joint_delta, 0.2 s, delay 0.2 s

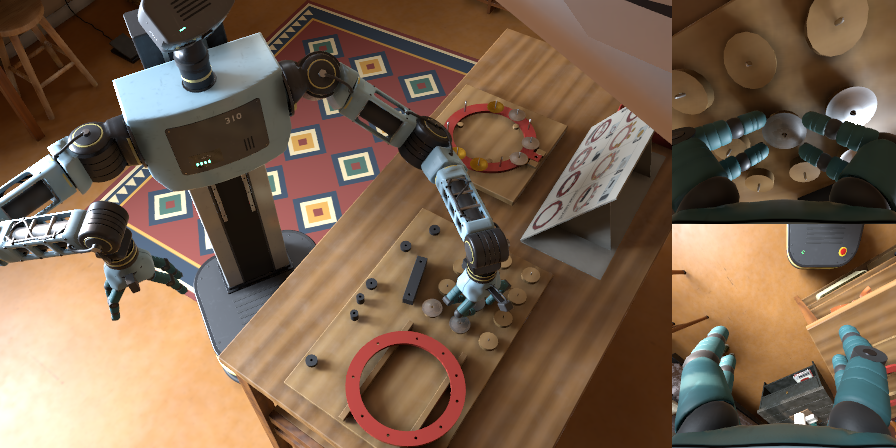R joints 89 72 -69 133 103 -104 -27, 356 -241 215, 0 0 -100, 0 100 0, 112, tips 19 -66 131, 19 66 131, -19 66 131, -19 -66 131. L joints 45 43 -35 71 53 -96 108, 552 383 9, 0 0 -100, 14 -99 0, 31, tips 19 23 109, 19 -24 109, -19 -23 109, -19 23 109. Torso joints 638. Base. Camera 1077 -71 1248, -56 17 -81, 39 92 -7

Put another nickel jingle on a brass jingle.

Rt500500500r500500500 L500500500500500500500488t500492500i500508500m500508500r500492500 B500500500
